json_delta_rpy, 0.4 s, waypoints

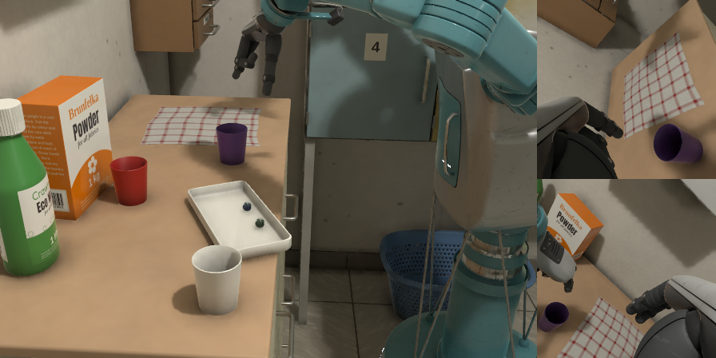R 458 36 348, 0 0 -100, 100 0 0, 96, tips 15 -12 123, 21 106 124, 4 106 125. L 565 178 187, 22 14 -97, -55 83 0, 71, tips 15 12 123, 15 -106 123, 7 -43 74. Camera 474 1185 474, 5 -90 -43, -100 -6 1

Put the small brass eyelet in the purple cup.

{"done": true}
